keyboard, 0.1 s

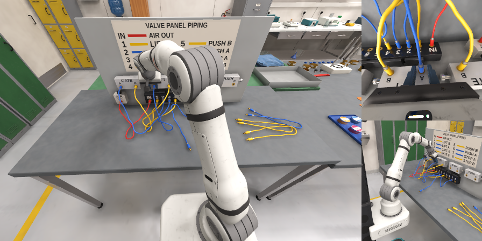R -162 413 683, -3 85 53, -100 0 -6, 29. Base. Head -3 46. Camera 597, 0 72 70, 100 0 0

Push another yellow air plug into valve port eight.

> d1 r6 s4
